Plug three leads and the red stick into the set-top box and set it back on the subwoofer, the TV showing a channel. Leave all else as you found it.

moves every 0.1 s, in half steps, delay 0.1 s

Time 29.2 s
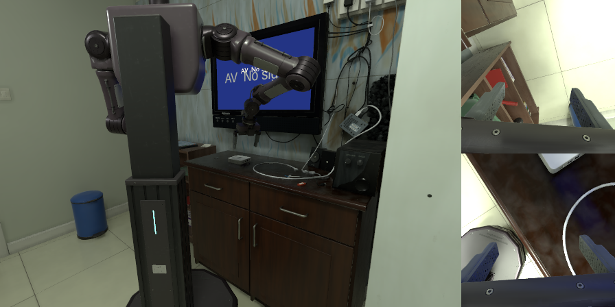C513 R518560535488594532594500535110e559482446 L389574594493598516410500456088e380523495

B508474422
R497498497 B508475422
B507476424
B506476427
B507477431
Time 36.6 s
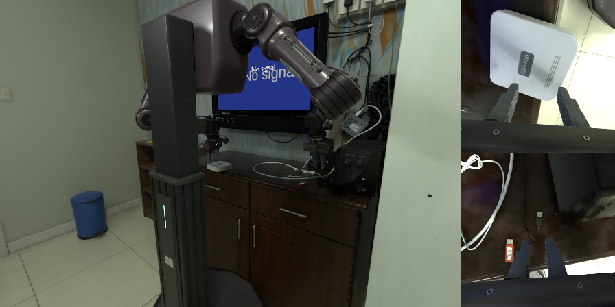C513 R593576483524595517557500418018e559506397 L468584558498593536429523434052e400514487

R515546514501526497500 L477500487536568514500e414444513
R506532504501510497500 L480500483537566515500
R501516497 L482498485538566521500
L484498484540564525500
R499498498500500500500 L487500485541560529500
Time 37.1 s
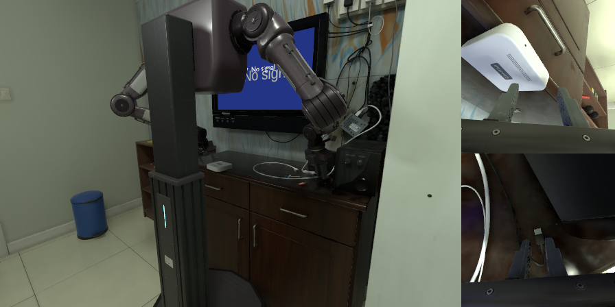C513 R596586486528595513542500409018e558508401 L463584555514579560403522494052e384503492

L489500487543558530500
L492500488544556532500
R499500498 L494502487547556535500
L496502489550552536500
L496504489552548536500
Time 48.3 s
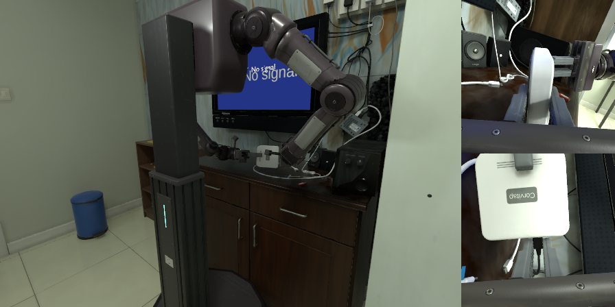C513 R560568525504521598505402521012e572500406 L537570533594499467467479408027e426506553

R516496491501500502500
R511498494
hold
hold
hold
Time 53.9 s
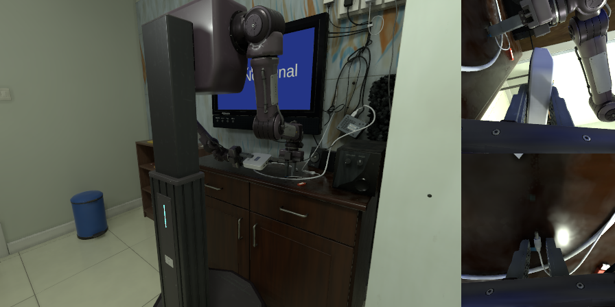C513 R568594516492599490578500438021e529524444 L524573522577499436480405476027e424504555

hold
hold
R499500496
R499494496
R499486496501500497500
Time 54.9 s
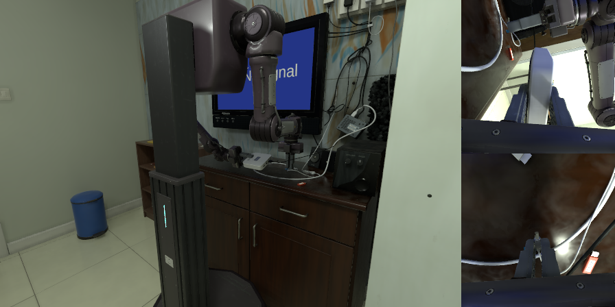C513 R568582516500600500579499439007e525525437 L524573522577499436480405477027e424504555

R504442505510450478500 L504496501504498499500
R507454508499432479500 L510498505509494495500
R506460511493424479500 L515496508512492492500
R506466511491422478500 L521494512517488488500
R503468510489420478500 L526492515523484486500
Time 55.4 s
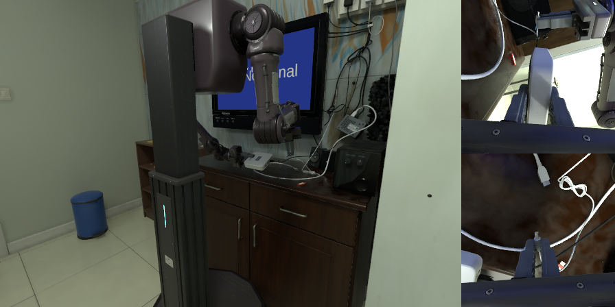C513 R569566518517598511598485485007e528525430 L526573523579501439478407470027e424504555

R502472508489420478500 L528492516525482486500
R502478508489420480500 L529492518524482484500
R502484508487420481500 L528492516524482484500
R502488508489420480500 L528492516525482486500
R501494510491426480500 L526492517523484486500
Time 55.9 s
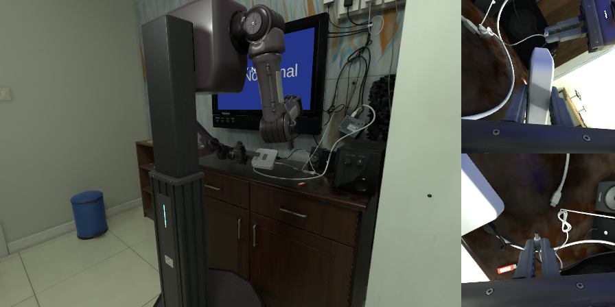C513 R570559522526595519569468565007e535524431 L535571529589502455473422443027e423506553

R497506511493440484500 L523492513521486487500
R494518513494460489500 L518494511515488489500
R489528516496480495500 L511494507510492492500e511504496
R490526514499492498500 L505496503507496496500
R490514508
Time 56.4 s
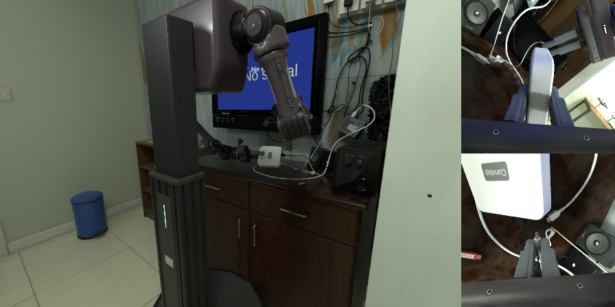C513 R569564526528593525533466588007e550519429 L540570532594500465474435429027e425507551

R490506503
hold
hold
hold
R499498498
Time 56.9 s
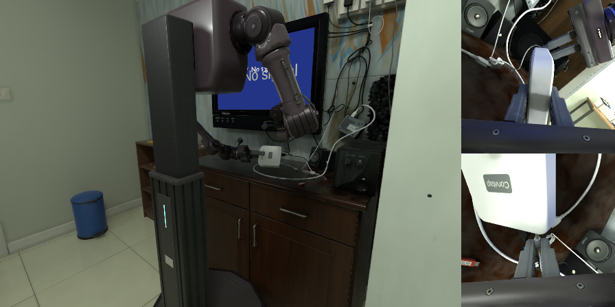C513 R568565527528593526532466588007e552519428 L540570532594500465473435428027e425507551

hold
hold
hold
R496498499500502500500
R492496501499502498500
hold
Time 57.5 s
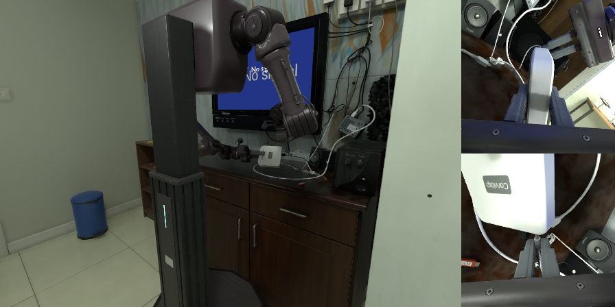C513 R567565527528593525533466588007e551519429 L540570532594500465473435428027e426507551

R497498499
hold
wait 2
R496498499
R492500501
R490502501
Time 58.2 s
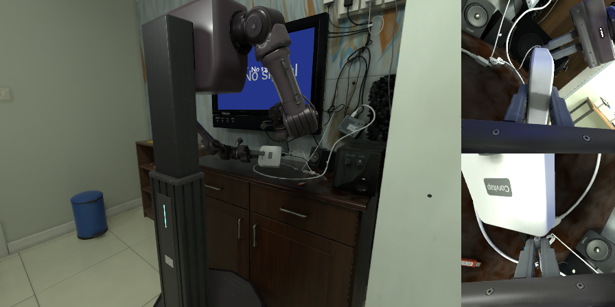C513 R566565527529592525533466588007e551519429 L540570532594500465474435428027e425507551

R492504502
R490500503501500502500
R486498502 L501494497
R482498504
R480498504503498501500
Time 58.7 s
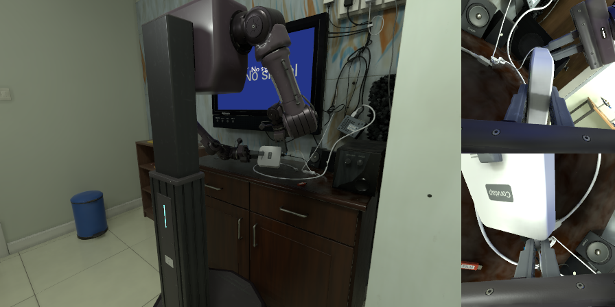C513 R565566528529593524534466588007e551519430 L539571533594500466474435428027e425507552

L506494494499500498500
R486498502
hold
hold
R477500506502496506500
R465500509502494508500
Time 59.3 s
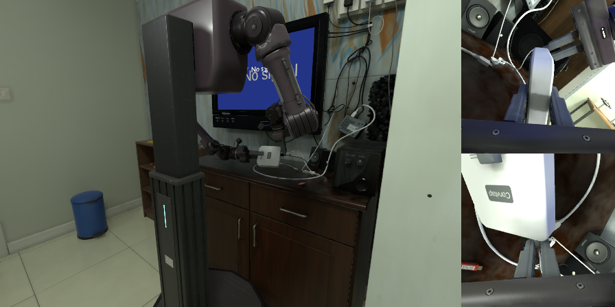C513 R564565528530592525533466588007e552519430 L539571533594500466474436428027e425507551

R458498512 L511494494
R456498512505492509500
R461500509
hold
R468498506
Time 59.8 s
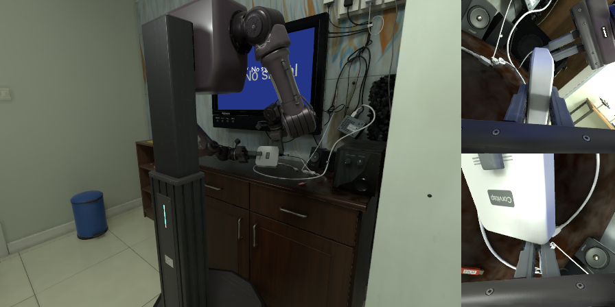C513 R561566529528593525533466588007e551519431 L537571533594498466473436428027e424507551

hold
hold
R466500507
R465500507
hold
R470498506
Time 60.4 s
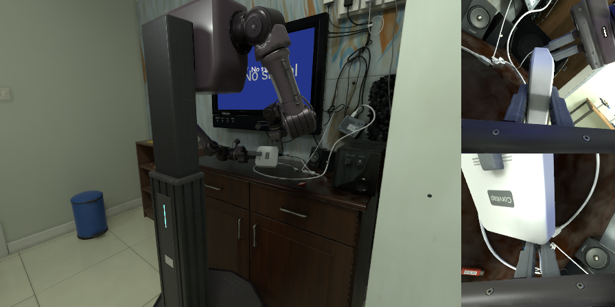C513 R560566530528593525533466588007e551519431 L536571533594498466473436428027e424507551

R485498501502496506500
R503498495501498504500
R514500491503500501500
R518500490501500497500
R512500492
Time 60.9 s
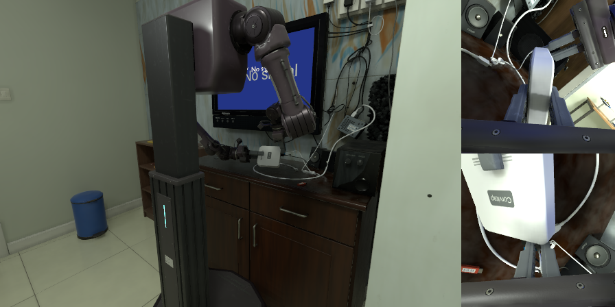C513 R563565528527593526533466588007e550520430 L539571532594500465473436428027e425507551

hold
R503498497
hold
hold
R503500495499502498523
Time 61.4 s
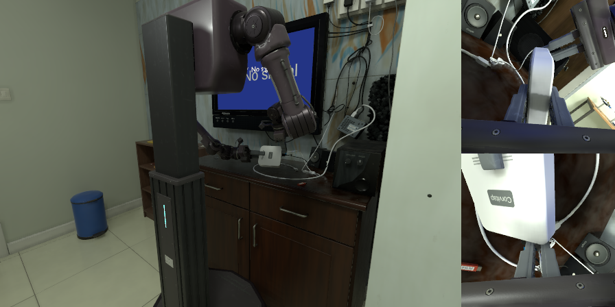C513 R564565528527593526533466588007e551519429 L540570532594500465474436428027e426507551

hold
hold
R501500497
hold
hold
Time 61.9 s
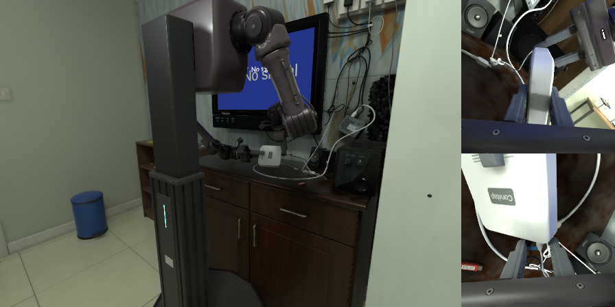C513 R565565528528593525534466588030e551519429 L540570532594500466474435428027e425507552

hold
R499494496
R500486494
R501474489499498498500 L497498497
R503466489499494498500 L496498495496500501500
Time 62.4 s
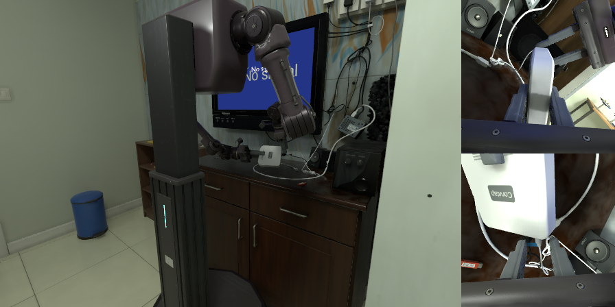C513 R565563527528593525533466588030e550520429 L540570532594500466474435428027e425507551

R512466498499484492500 L493498492487500504500
R521472514498470486500 L489498487477500507500
R533486536495452478500 L486500483473500509500
R537502549492436475500 L487500485471500509500
R540510546488428477500 L489498487475500508500
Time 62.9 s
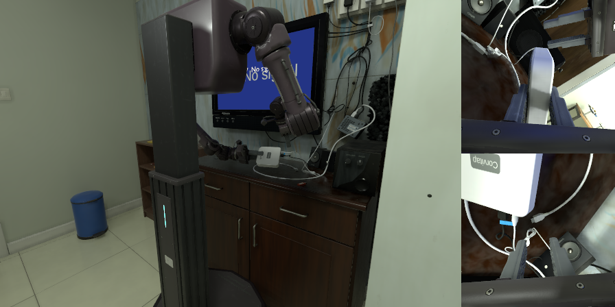C513 R570557532532589532501466594030e554518432 L537570529594500466478422441027e423507550

R534514539487424479500 L490498489481500506500
R524512530484422484500 L493496492
R518510524482420489500e538464527 L496498495497500499500
R514512518480422492500
R513514513479424494500
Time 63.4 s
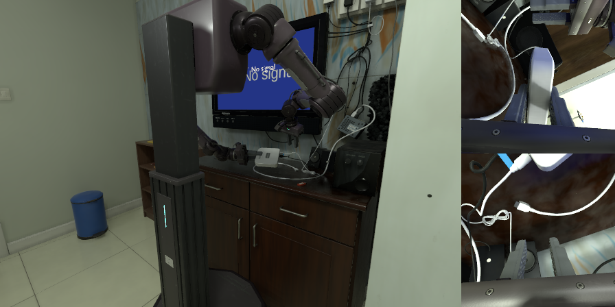C513 R578561542520590538432485571030e575503438 L536571528594500466482415450027e421508549

R513514508477424495500 L499496498
R512514505477426495500
R511518503478430497500
R511526503478438497500
R509538501484454495500
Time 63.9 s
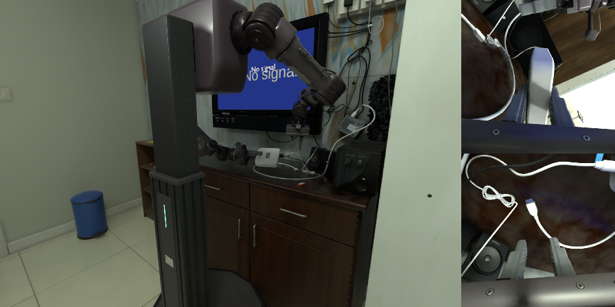C513 R583567544500597522400499507030e580493454 L536570528594499466481415450027e421508549

R504544501489472497500
R501540497496486499500
R499528498
R499516496
hold
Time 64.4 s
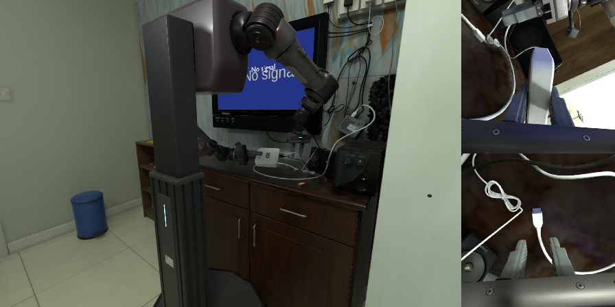C513 R584577545498598518400500493030e578493459 L536570528594499466481415450027e421508549

hold
hold
R499514496
R499532496
R498548494
R498558494499502498500
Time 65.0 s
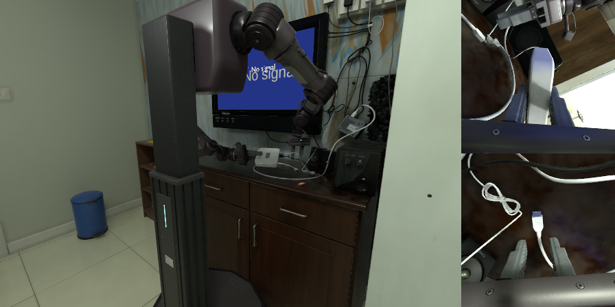C513 R584581544498598518400500493030e577494460 L536571528594499466481415450027e421508549

R498554494
R499538496500500500500
R499524496
R499514498
R497506497
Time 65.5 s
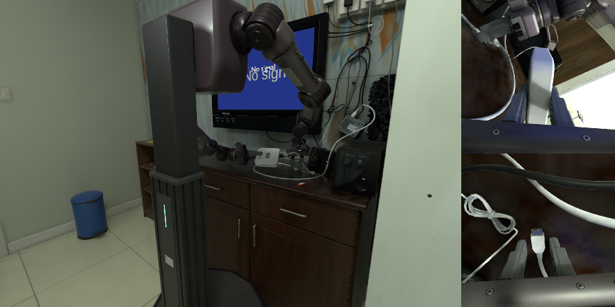C513 R584593544499599517400500493030e573496463 L536571528594499466481415450027e421508549

hold
R499498498
hold
hold
R497496499500500500470
hold
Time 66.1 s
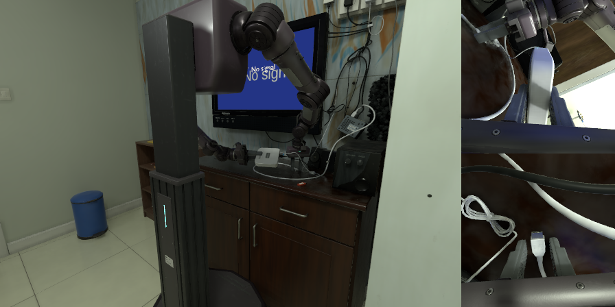C513 R583594544499599517400500493030e572497463 L536571528594499466481415450027e421508549

hold
R499498496
hold
hold
hold
R499490498
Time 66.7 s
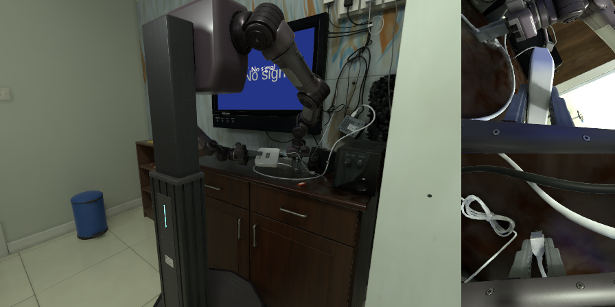C513 R583594544499599517400500493016e572497463 L536571528594499466481415450027e421508549

R499476498
R499454498
R499434496
R496420495503506501500e518490479
R496416493505516503500e517494474 L500498500
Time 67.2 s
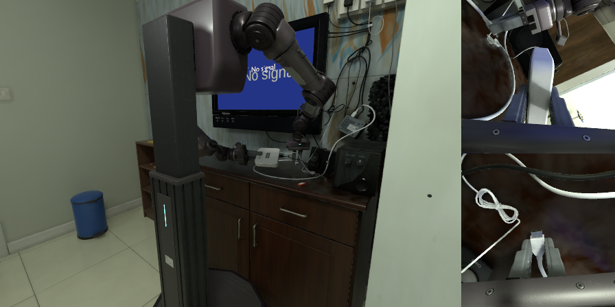C513 R583583544499598517400500494016e576495460 L536571528594499466481415450027e421508549

R493426485509534503500e515502457 L503498503
R489436478516552505500e512514439 L509498508
R484446470522564510500 L513496513
R479454461525570511500 L514496517500498500500
R473464450526574510500 L511498515
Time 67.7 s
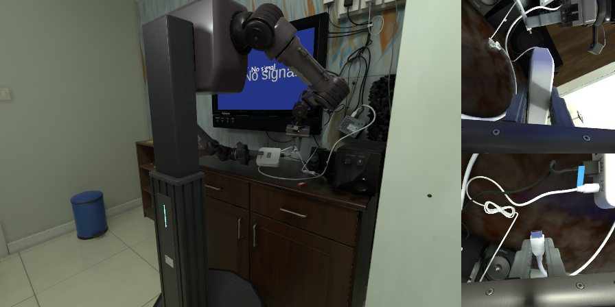C513 R581565538504595531408492537016e580497444 L538571530594499466481415451027e422508549

R466472442527574512500 L508498510
R462486435525574513500 L504496505
R461500431523574513500
R465514438522576516500
R471524449523576518500
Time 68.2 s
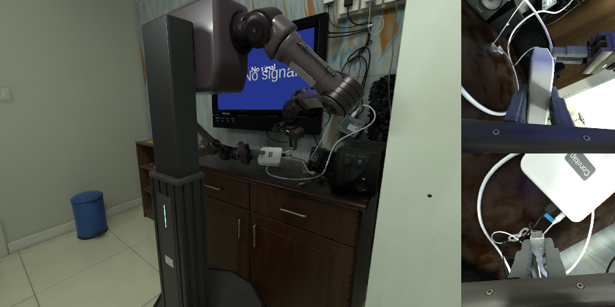C513 R572561521521587544456469584016e576500416 L540570532594500466482415450027e424508550

R476530459524574522500
R483532468524572522500
R486534482521560518500
R489534497515546514500
R489532510509526508500
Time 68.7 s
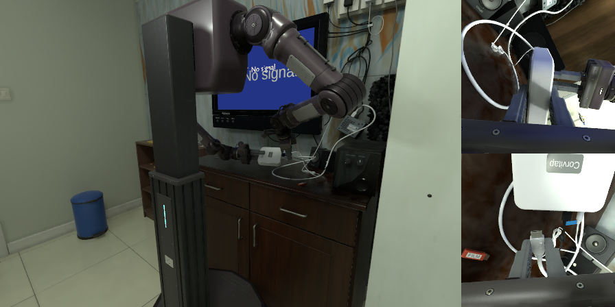C513 R566570512533584543521449583016e570501403 L540570532594500466482415450027e424508550

R487530519505510503500
R489518516
R490506509
R494502502500500500500
hold
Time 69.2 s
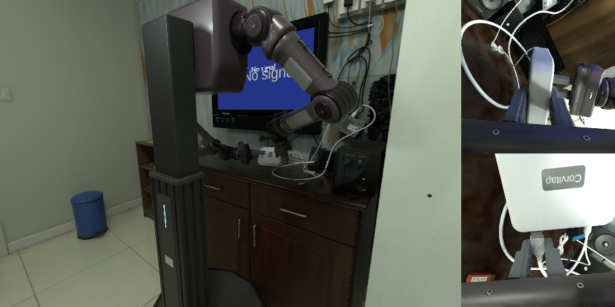C513 R564576516534584543529447580016e568505408 L540571532594500466482415450027e424508550

hold
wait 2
R498496501
R496496501
R496496501
hold
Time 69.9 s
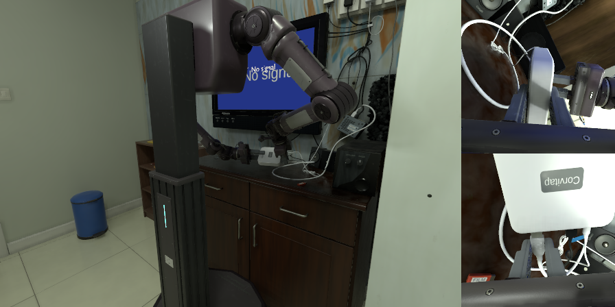C513 R564575516534584543529447580016e568505408 L540571532594500466482415450027e424508550

hold
hold
R494500500
R492500501502498499500
R490500503
R490502503500500500500
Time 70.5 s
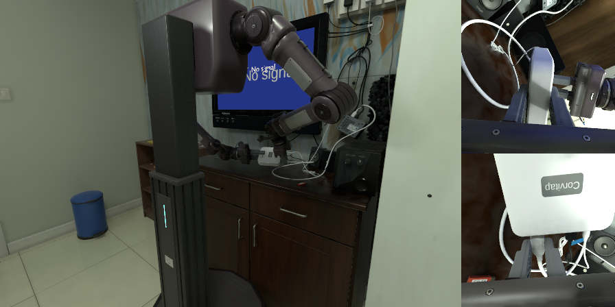C513 R563575517534583544529447580016e568505409 L540571532594500466482415450027e424508550

R488502502
R486498502
R482498504501498502500
R480498504
R482498504503498503500
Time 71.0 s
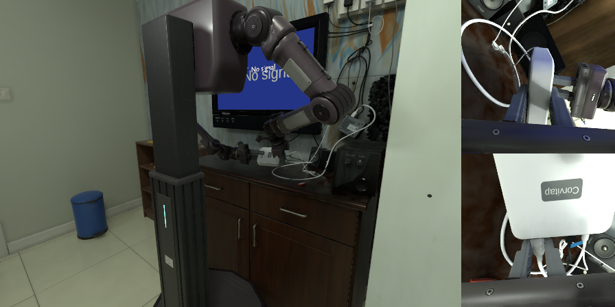C513 R561576518534584543529447580016e567506410 L539571533594501466483415450027e423508550

hold
hold
R477496507502498506500
R468498511502498508500
R460498513505496509500
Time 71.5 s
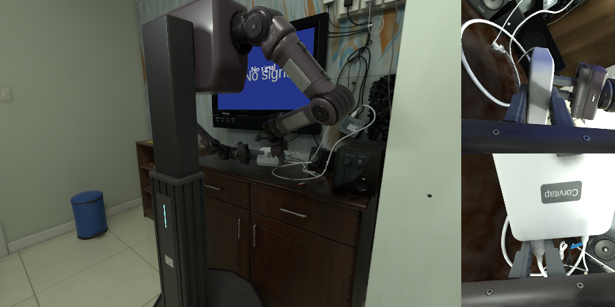C513 R559576518533584543531447579016e566507411 L539571533594501466483415450027e423508550

R458496514505496509500 L510494492
R462494512
R466492511
hold
hold
R484492503505494503500
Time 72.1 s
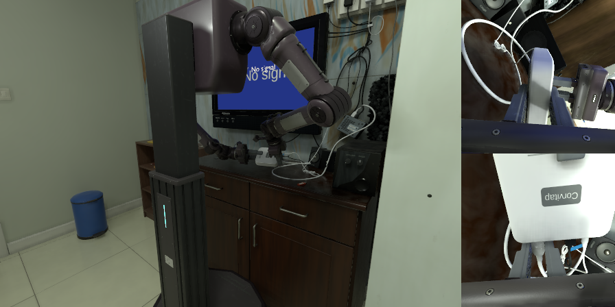C513 R558577519533584542532448579016e566508412 L537571534594501465483415450027e422507551

R501492497504494501500
R513492494502496499500
R514494491499498498500
R510498492
hold
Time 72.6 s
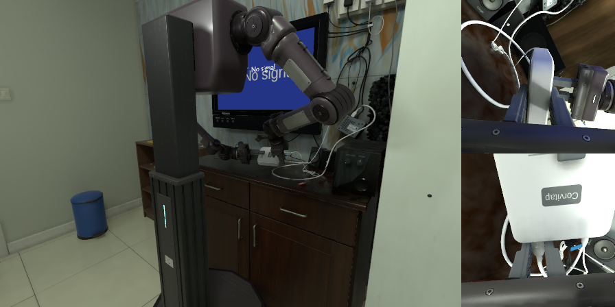C513 R561575517533584543529447580016e567506410 L540571532594500467482415450027e424508550

hold
hold
R501500497499500498511
hold
hold
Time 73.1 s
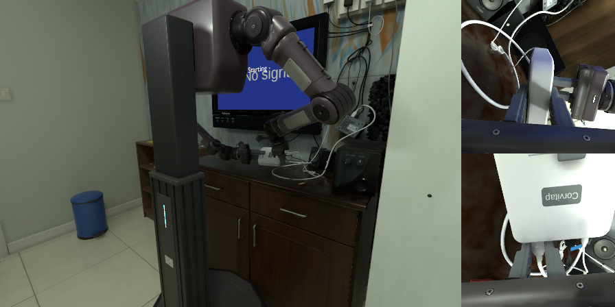C513 R561576517533584543529447580016e567506410 L540571532594500467482415450027e424508550

R501498497
hold
hold
R497496497
R498492494
R498482486 L499496498497500499500
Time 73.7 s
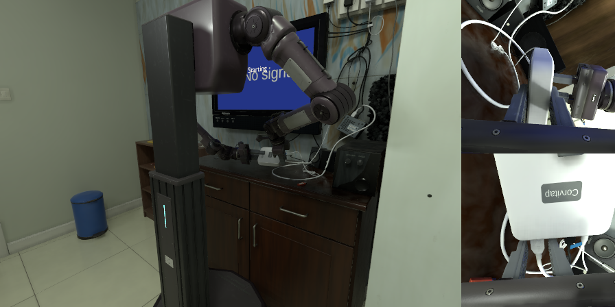C513 R561575517534584543529447580027e568506410 L540571532594500466482415450027e424508550

R498470475503504501500 L499496498496500499500
R501470466504516507500 L497496499486500502500
R509478455507532515500 L497494497475502508500
R513494449513550521500 L497492497460502513500
R517510450518566528500 L499488498447500517500
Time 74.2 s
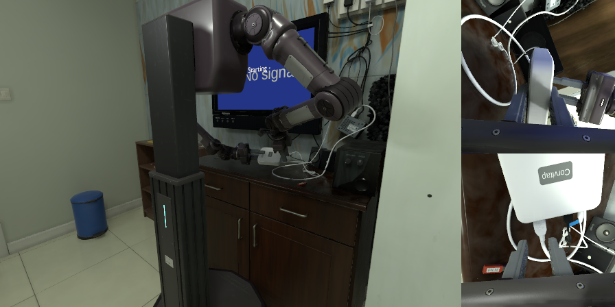C513 R562569510534584541542447574027e567502402 L540570532594500466485410460027e423508549

R518520452519576532500e436520460 L499488498436500523500
R515520455519578532500e424526466 L497488499432500524500
R513518462521580531500 L495488497430500525500
R510514467520580529500 L497488497428502525500
R510512472518580530500 L499488498428502524500
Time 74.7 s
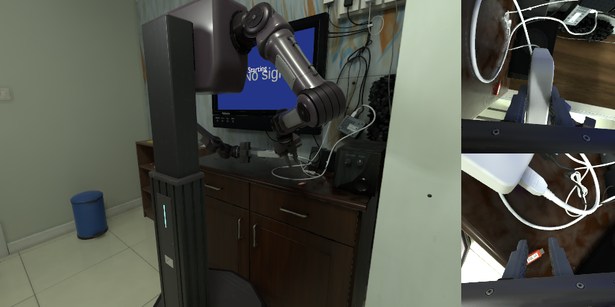C513 R567574496535588531592461507027e545508390 L540567532594500466509404526027e418509546

R508512474518580530500 L499486498428500524500
R506512475519580527500 L499486496426500526500
R508512472519580525500 L497488497428502525500
R508520472516572522500 L497488497428502525500
R505530477512558517500 L499488496428500525500
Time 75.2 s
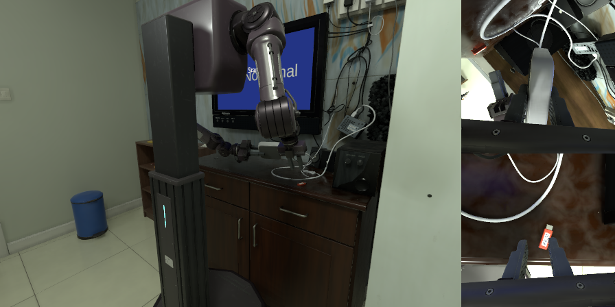C513 R570577490531592523579489440027e522514393 L540565532594500466528441576027e416511543

R503534484508538512500 L499488498434500524500
R501532491504518505500 L499488498441502519500
R501522496500506500500 L499490498454502515500
L499494496468500511500
R500500500500500500500 L499494496481500506500e498500501
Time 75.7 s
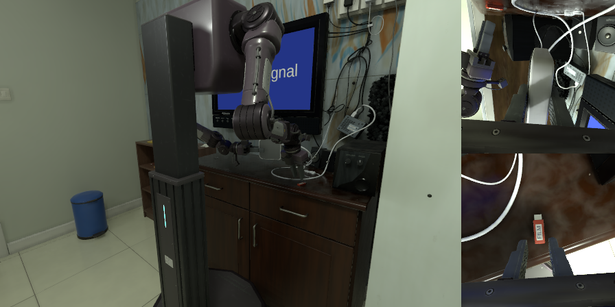C513 R571586486528594519556500417027e512516398 L540563532594500465535500594027e414513539

hold
L498498501499500498500
hold
L499496498
hold
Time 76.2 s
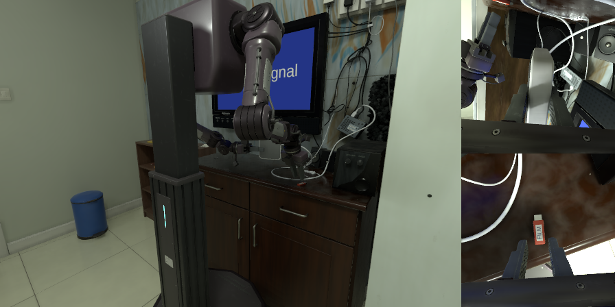C513 R571586486528594519556500417027e512517398 L539562531594500465535509593027e414513539

L499498498
hold
R499502498
R499512496
R499522496
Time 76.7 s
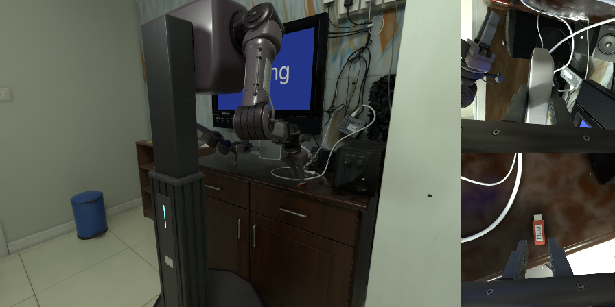C513 R571587486528594519556500417027e512517398 L540562531594500465535509593027e414513539

R499528496
R499528498
R499522498
R497514499
hold
